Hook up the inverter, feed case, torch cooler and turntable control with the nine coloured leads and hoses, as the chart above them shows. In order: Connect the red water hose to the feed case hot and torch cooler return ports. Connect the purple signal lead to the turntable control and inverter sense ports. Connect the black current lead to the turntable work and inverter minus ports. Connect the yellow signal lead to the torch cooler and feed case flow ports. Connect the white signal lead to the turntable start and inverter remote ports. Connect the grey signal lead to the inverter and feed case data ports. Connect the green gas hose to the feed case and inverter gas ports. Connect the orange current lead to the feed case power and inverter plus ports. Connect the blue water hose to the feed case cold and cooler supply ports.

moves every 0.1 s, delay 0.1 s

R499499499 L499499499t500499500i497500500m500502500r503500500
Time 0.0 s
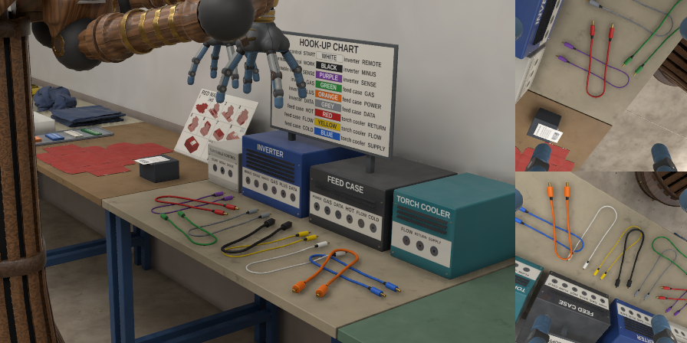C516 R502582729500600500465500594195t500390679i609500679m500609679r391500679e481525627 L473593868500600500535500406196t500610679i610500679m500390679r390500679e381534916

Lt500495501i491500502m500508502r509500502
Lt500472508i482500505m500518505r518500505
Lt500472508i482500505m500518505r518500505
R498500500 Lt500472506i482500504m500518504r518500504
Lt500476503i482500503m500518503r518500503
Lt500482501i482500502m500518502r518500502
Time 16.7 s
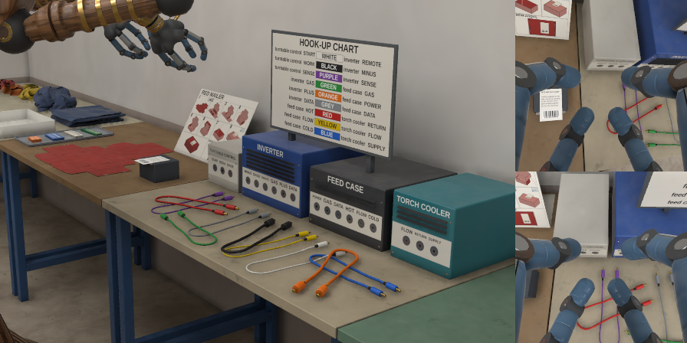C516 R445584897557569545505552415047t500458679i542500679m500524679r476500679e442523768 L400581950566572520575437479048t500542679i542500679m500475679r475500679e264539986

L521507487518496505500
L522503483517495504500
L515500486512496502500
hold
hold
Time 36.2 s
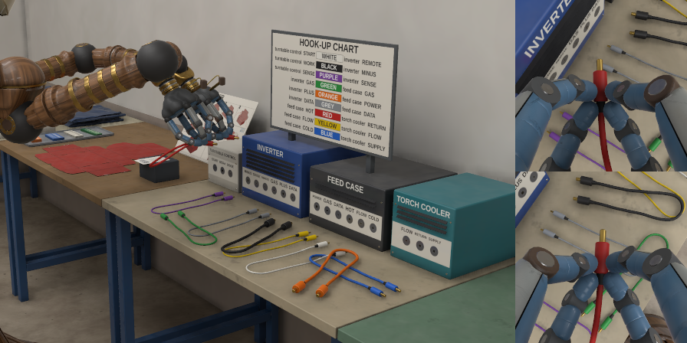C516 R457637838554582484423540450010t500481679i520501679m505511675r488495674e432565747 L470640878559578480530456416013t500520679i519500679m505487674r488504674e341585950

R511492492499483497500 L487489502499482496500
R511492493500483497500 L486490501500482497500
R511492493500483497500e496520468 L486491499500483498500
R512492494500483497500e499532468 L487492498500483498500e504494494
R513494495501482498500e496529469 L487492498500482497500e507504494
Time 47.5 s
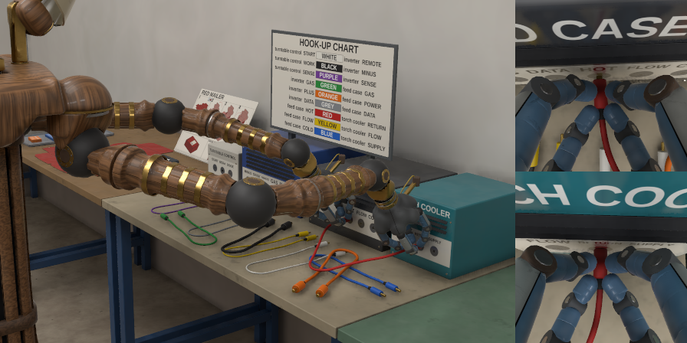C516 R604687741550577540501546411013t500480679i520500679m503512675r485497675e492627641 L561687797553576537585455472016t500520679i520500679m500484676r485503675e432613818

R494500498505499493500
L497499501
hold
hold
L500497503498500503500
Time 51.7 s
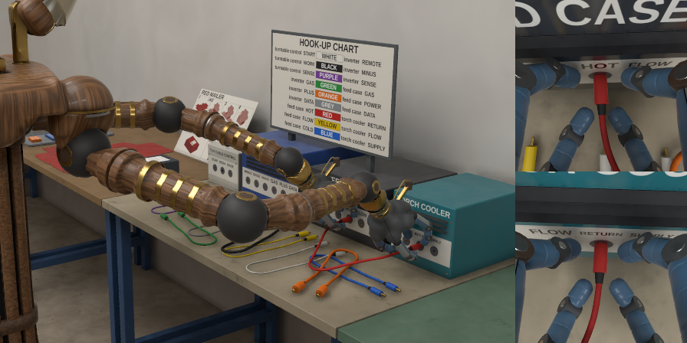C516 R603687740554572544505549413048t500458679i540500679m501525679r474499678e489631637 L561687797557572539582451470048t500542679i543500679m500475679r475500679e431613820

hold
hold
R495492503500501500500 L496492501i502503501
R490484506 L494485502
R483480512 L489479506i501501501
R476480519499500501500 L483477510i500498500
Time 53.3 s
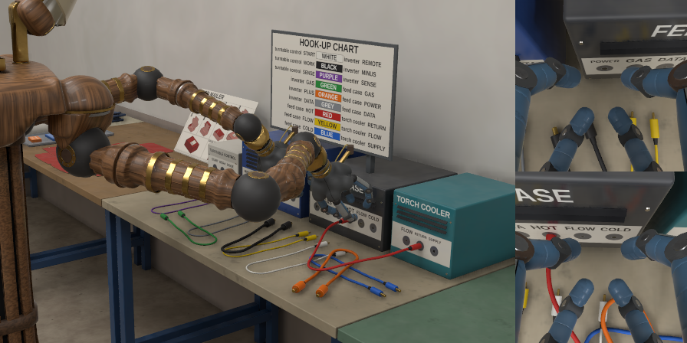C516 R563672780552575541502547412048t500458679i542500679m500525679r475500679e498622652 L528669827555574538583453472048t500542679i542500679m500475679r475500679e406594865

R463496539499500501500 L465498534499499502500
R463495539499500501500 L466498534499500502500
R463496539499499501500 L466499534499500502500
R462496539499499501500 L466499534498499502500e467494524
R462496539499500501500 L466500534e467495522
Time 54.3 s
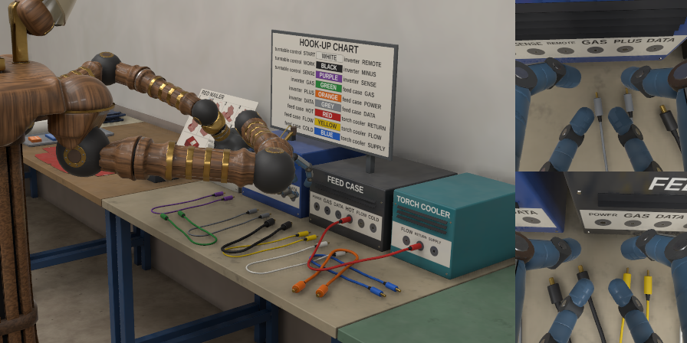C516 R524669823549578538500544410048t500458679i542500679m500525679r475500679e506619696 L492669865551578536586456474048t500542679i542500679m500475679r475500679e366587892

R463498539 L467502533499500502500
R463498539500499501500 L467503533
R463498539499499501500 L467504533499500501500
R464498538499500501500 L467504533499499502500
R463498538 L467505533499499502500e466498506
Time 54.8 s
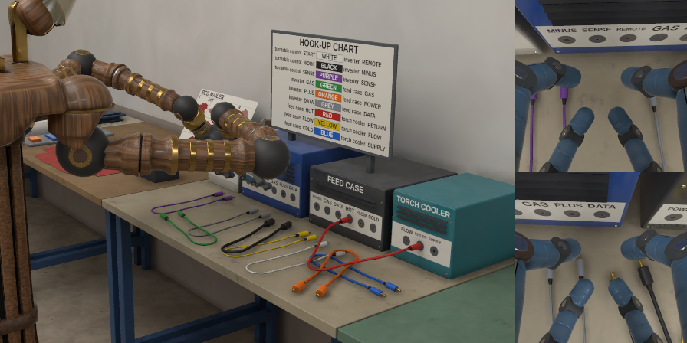C516 R504668845547580537500542409048t500458679i542500679m500525679r475500679e503618722 L474671883549580535587457475048t500542679i542500679m500475679r475500679e344587898

R463498538500500501500 L468507532499500501500
R464499537 L468510531499500501500
R465499537500499501500 L469514530
R465499537499499501500 L476518523499500501500
R468499533 L484520515
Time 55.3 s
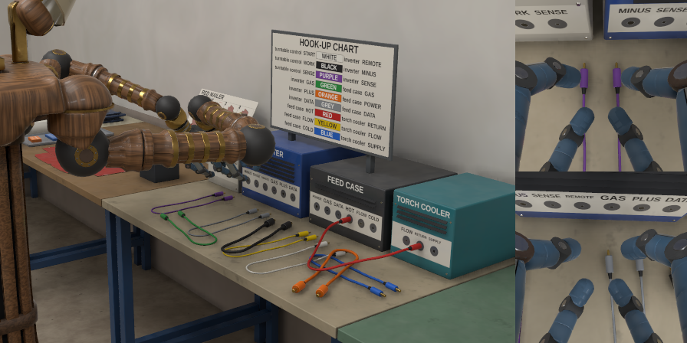C516 R484668866545582536499541409048t500458679i542500679m500525679r475500679e493616748 L457678901548581534588459476048t500542679i542500679m500475679r475500679e326589901

R480499519 L492513507
R494499505
R501498498501500501500
R501499497 L500498498
hold
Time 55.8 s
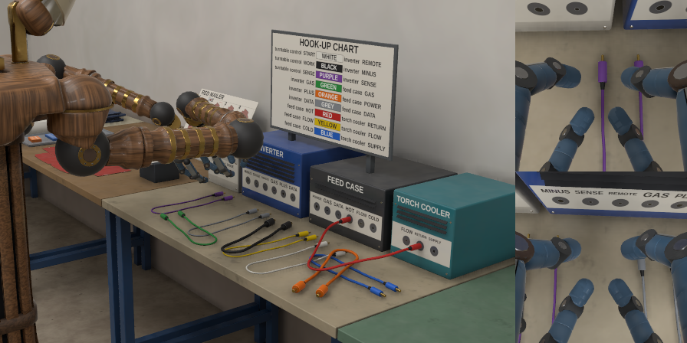C516 R478668874545582536499540409048t500458679i542500679m500525679r475500679e489616754 L454682904547582533588459476048t500542679i542500679m500475679r475500679e324591901

hold
hold
R500500498
hold
hold
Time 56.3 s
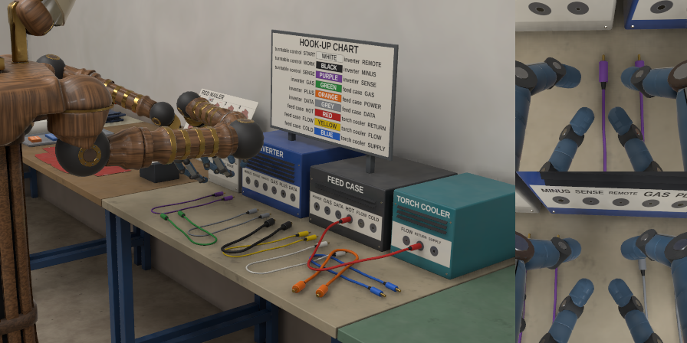C516 R478669874544582536499540409048t500458679i542500679m500525679r475500679e489616753 L454682904547582533588459476048t500542679i542500679m500475679r475500679e324591901

hold
hold
L508507503501500501500
L516516508
L519523510e522519502
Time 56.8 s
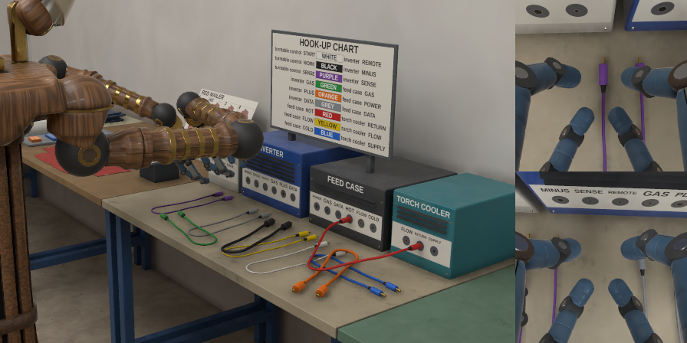C516 R478669874544582536499541409048t500458679i542500679m500525679r475500679e489616753 L458686906546582533588460476048t500542679i542500679m500475679r475500679e328594902

L517526510e521519501
L510525505
L502523500
L499518499
L499513499
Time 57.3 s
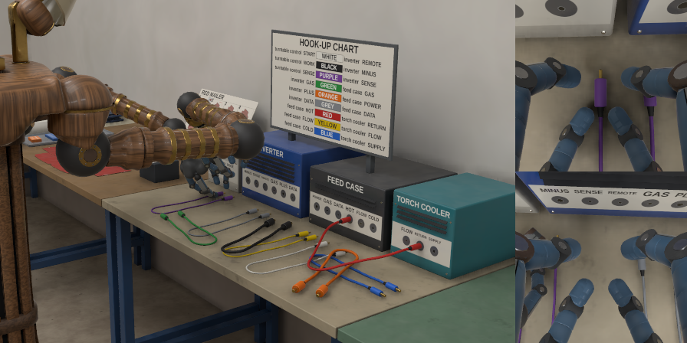C516 R478669874544582536499541409048t500458679i542500679m500525679r475500679e489616754 L463699909546582534588460476047t500542679i542500679m500476678r477501678e334603902

L499508499m500499501
Lm497496503r494496503
Lm494493504r490493505
Lm491491505r486490506
Lt500488500i492500501m493507500r507492500
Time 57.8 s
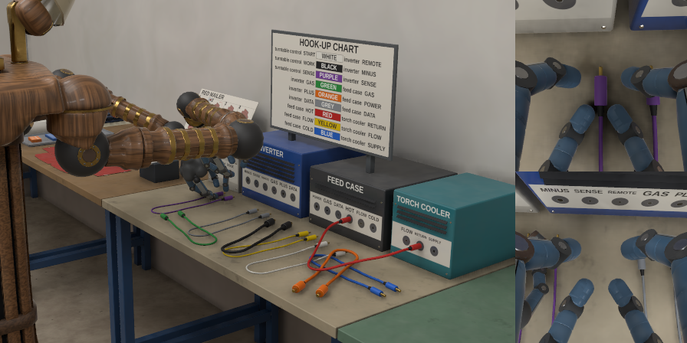C516 R478669874544582536499541409048t500458679i542500679m500525679r475500679e489616754 L462700909546582534588460476044t500542679i542500679m502478678r479502677e334604902

Lt500489502i493500501m495514493r514495493
Lt500488501i493500501r514495492
Lt500488499i493500501m497505496r505496496
Li492500501m495500500r502494499
Li491500500r503494499
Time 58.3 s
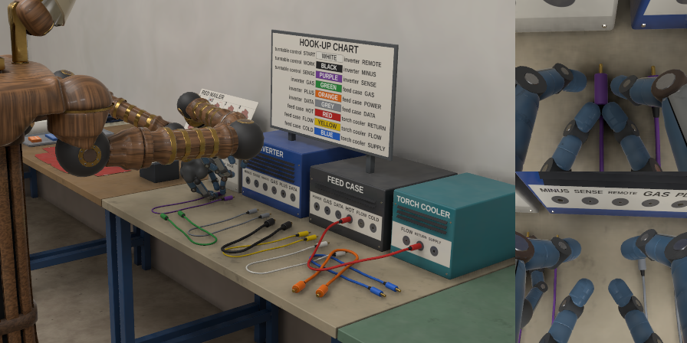C516 R478669874544582536499540409048t500458679i542500679m500525679r475500679e489616754 L462701909546582534588460476018t500524679i532500681m502487674r487502674e334605902

Li490500498m495501500r504495498
Lm496503499
hold
Lm497503499r505496498
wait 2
Lt500495501i494500500m497514492r514497492
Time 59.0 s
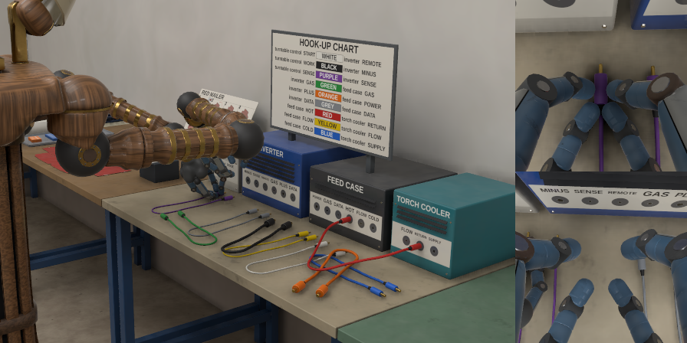C516 R478669874544582536499541409048t500458679i542500679m500525679r475500679e489616754 L462701909546582534588460476016t500522679i523500679m502487674r487502674e334605902

Lt500495500r515497490
Lt500496500m496513492r514496491
Lm494509494r510494493
Lt500497498i495500497
Lt500496498i493499496
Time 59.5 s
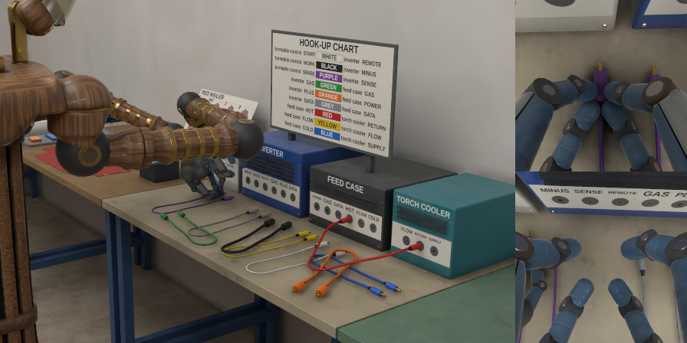C516 R478669874544582536499541409048t500458679i542500679m500525679r475500679e489616753 L462701909546582534588460476010t500518679i519500680m504490673r490504673e334605902

hold
hold
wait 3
L501499498
hold
hold
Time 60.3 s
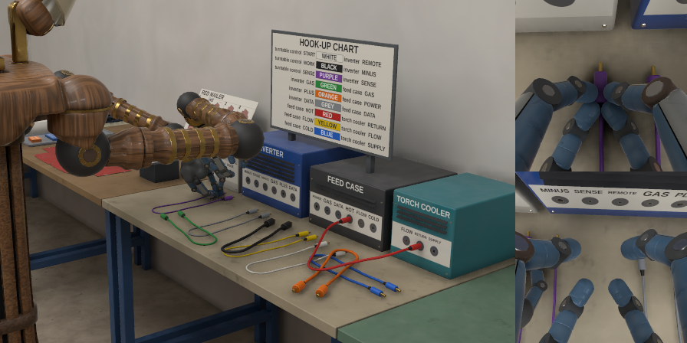C516 R478669874544582536499541409048t500458679i542500679m500525679r475500679e489616753 L463701909546582534588460476009t500518679i518499679m504489673r490504673e334605902

L500499498
hold
R499499499 L500497498
R496501504 L499490498
R492503510500501500500 L496482499
R487506517500502500500 L491473502
R483508522500502499500 L485467506501500499500
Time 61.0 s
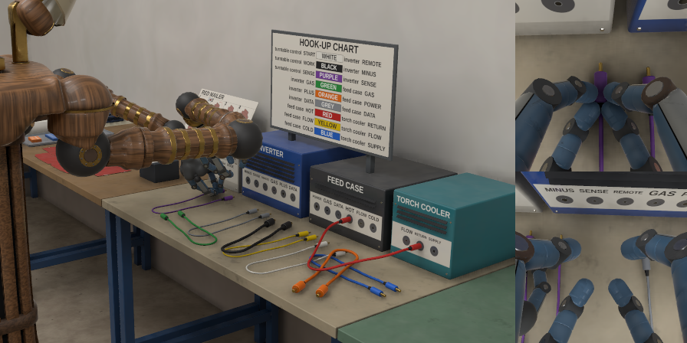C516 R476670877545582535498540409048t500458679i542500679m500525679r475500679e486617759 L462696909546582534588460476009t500518679i518499679m504489673r490504673e331600902

R479513527501502499500 L477465512502500497500e473476498
R478517529501503500500 L469468518502500497500e464478497
R482522524 L466476521502500497500e460488497
R487523517501502499500 L470484520502500497500e463495497
R494516507501501499500 L483492511e480498498
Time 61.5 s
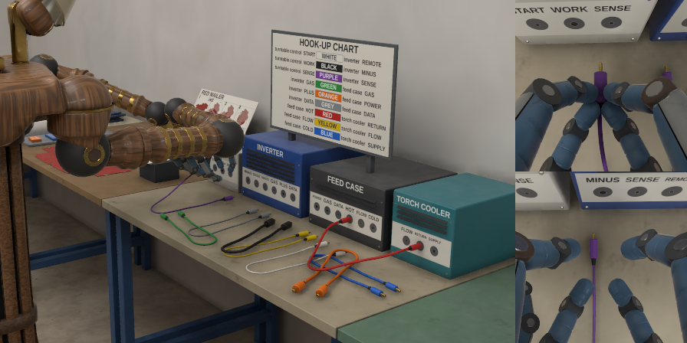C516 R465679892546582533494540409048t500458679i542500679m500525679r475500679e473621773 L447681918550578537586456474009t500518679i518499679m504489673r490504673e311591901

L495497502e497498499
R502498498 L500499498500500500500e503500500
Le501503501
hold
hold
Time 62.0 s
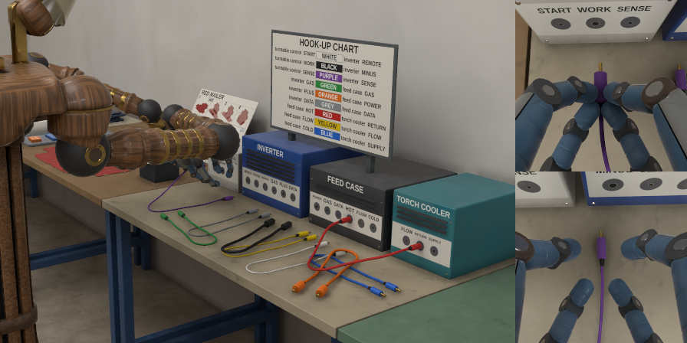C516 R465682893547582533493541409048t500458679i542500679m500525679r475500679e473622773 L445679920552577537586455474009t500518679i518499679m504489673r490504673e310590900

hold
hold
R501498498
R501498498
R501498498
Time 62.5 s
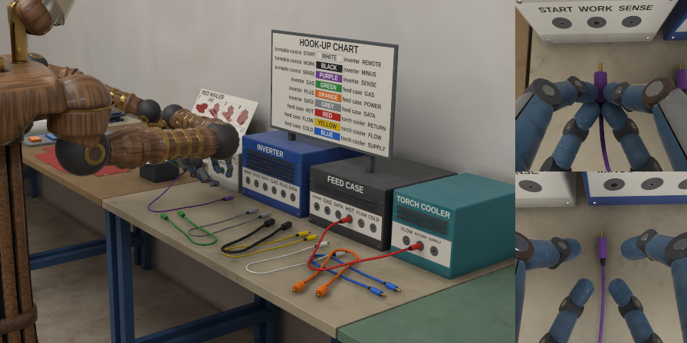C516 R465682893547582533494541409048t500458679i542500679m500525679r475500679e473622773 L444680920551577537586455474009t500518679i518499679m504489673r490504673e310590900

hold
hold
hold
R510511505500499500500
R519524512500498500500
R518533511
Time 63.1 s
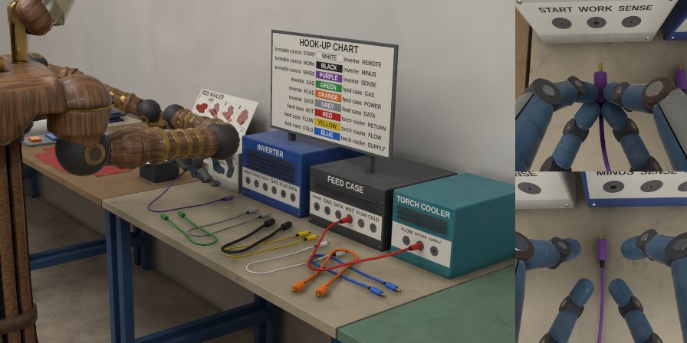C516 R468685895547582533494540409048t500458679i542500679m500525679r475500679e472624774 L444679920552577537586455474009t500518679i518499679m504489673r490504673e310590900

R511534506
R504529502501499500500
R500521500
R500510498
R500505498m498503502r497502502
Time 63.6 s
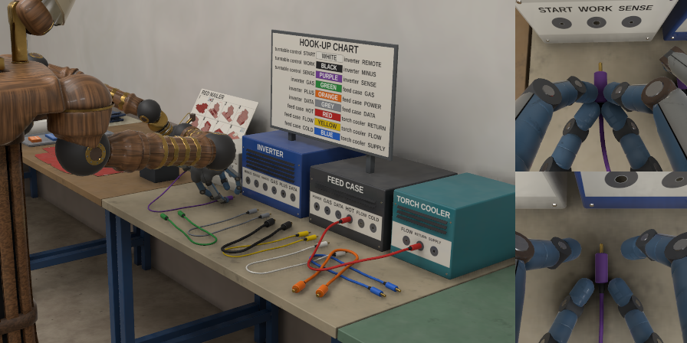C516 R472699898546582534495540409045t500458679i542500679m502522677r478498677e470630774 L444679920552577537586455474009t500518679i518499679m504489673r490504673e310590900

Rm495506504r495505504
Rm493509505r494507504
Rm490511505r492509504
R501504499m488513505r489511505
R501499498m488515505r487512505
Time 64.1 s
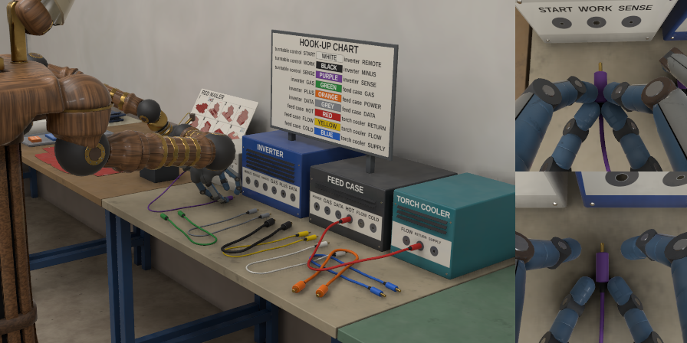C516 R472699898546582534496541409045t500458679i542500679m501523678r477499678e470630774 L444680920552577537586455474009t500518679i518499679m504489673r490504673e310590900

R500496498
R499503498
R499511498m507497498r502493498
R499512498m512494497r503488497
Rm512494497r502488497
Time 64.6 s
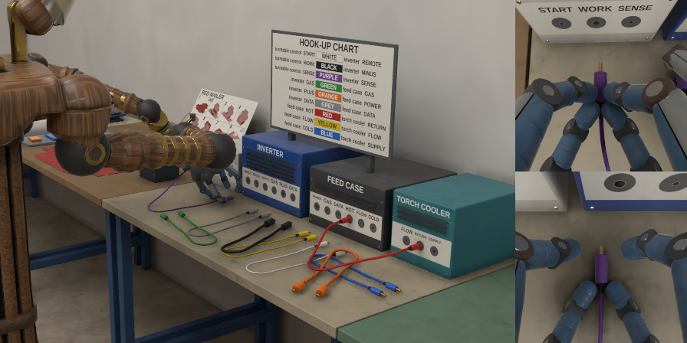C516 R472699898546582534496541409046t500458679i542500679m499524678r477502678e470630774 L444679920552577537586455474009t500518679i518499679m504489673r490504673e310590900

Rm509499499r498491499
Rm502504502r493498502
Rm493509505r489507506
Rt500498500i503500500m498507500r493502500
R499501498m499507500r493501500
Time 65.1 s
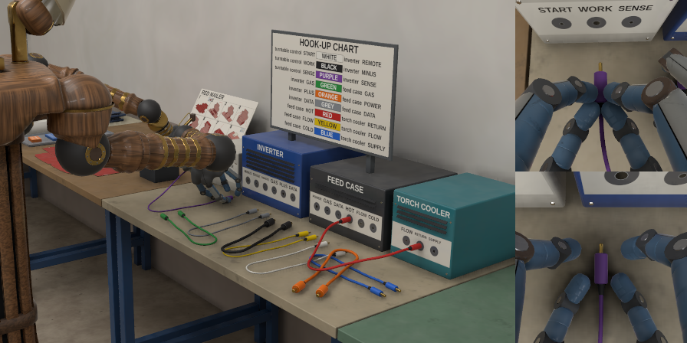C516 R473700898546582534496541409044t500458679i542500679m507522677r477492677e470630774 L444680920552577537586455474009t500518679i518499679m504489673r490504673e310590900

Rt500498500m503507499r493499499
Rm504507499r493498499
Rm505507499r493497499
Rm504507499r493498499
Rm501507499r492499500
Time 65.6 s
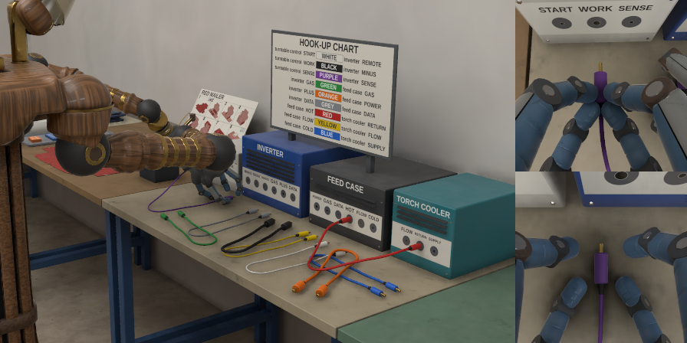C516 R472701898546582534496541409053t500456679i545500679m512528673r472490673e470631774 L444680920552577537586455474009t500518679i518499679m504489673r490504673e310590900

hold
hold
hold
hold
R499494499
R499490499
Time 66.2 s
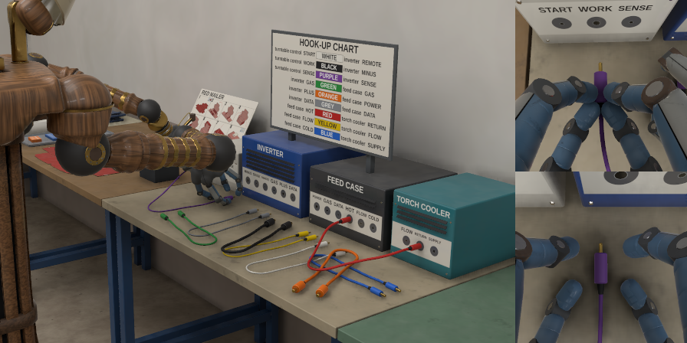C516 R472700898546582534495541409057t500456679i545500679m512532672r467489672e470630774 L444680920552577537586455474009t500518679i518499679m504489673r490504673e310590900

R500496499m495501504r502504503
R500506499m492497503r505507502
R500507499m491496503r506508502
Rm488496502r505510502
Rm488497502r506512501
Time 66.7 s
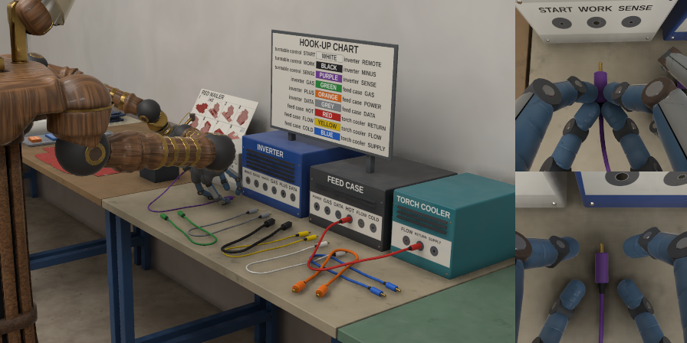C516 R472700898546582534496541409054t500455679i545500679m507529674r471494674e470630774 L444679920552577537586455474009t500518679i518499679m504489673r490504673e310590900

Rm488499503r504512502
Rm488493500r507512500
Rm488493500r507509500
Rm490493500r507505500
Rm494495500r505501501
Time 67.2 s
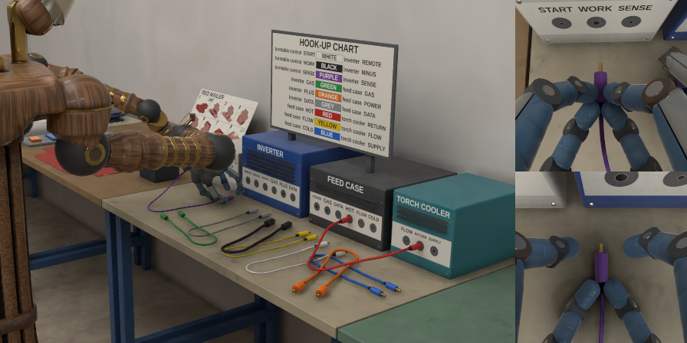C516 R472700898546582534496541409044t500456679i545500679m497519675r482504675e470630774 L444680920552577537586455474009t500518679i518499679m504489673r490504673e310590900

Rm496499502r500497503
Rm498505504r493494505
Rm500512506r486493506
Rm502516506r485495505
Rm504516506r487499504
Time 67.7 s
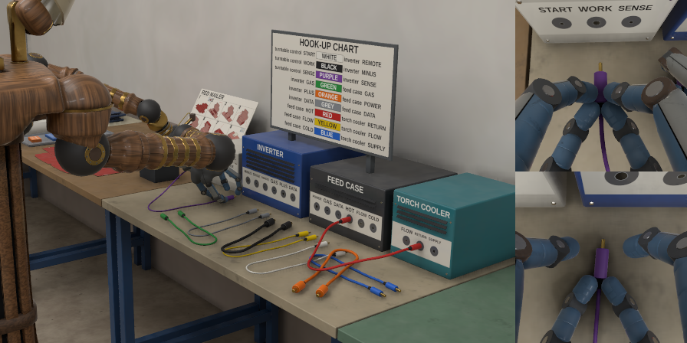C516 R472700898546582534496541409042t500456679i545500679m498517677r480496678e470630774 L444680920552577537586455474009t500518679i518499679m504489673r490504673e310590900

Rm506515506r488505503
Rm505516506r488510503
Rm502516506r488512503
Rm498515505r487512504
Rt500512500i492500501m495493500r507509500
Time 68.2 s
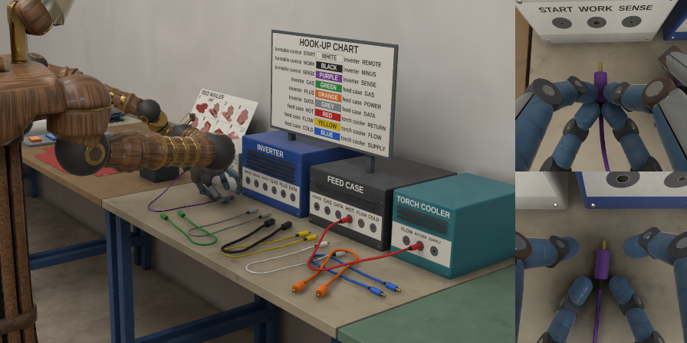C516 R472699898546582535496541409048t500456679i545500679m505523679r476498678e470630774 L444680920552577537586455474009t500518679i518499679m504489673r490504673e310590900

Rt500510503i493500501m495488496r508505499
Rt500511502i493500501
Rt500514499i493500501m498497499r499502502
Ri493500501m499502502r494502505
Ri492500500m499501502r491501505
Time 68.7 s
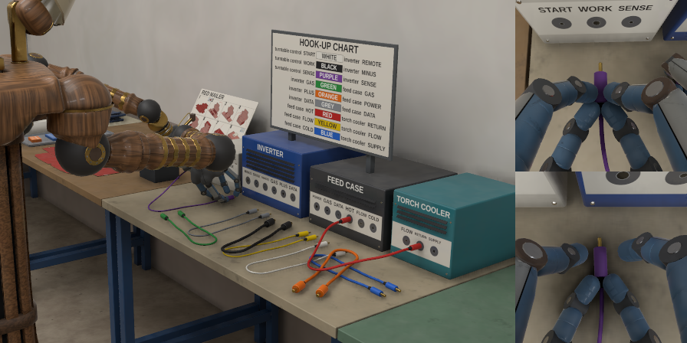C516 R472700898546582534495541409023t500472680i536500681m502515677r485500676e470630774 L444680920552577537586455474009t500518679i518499679m504489673r490504673e310590900

Ri490500499m499501502r490500505
Ri490500498m499501502r489500505
Rm500503503
Rm501505504r489499506
Rm502507504
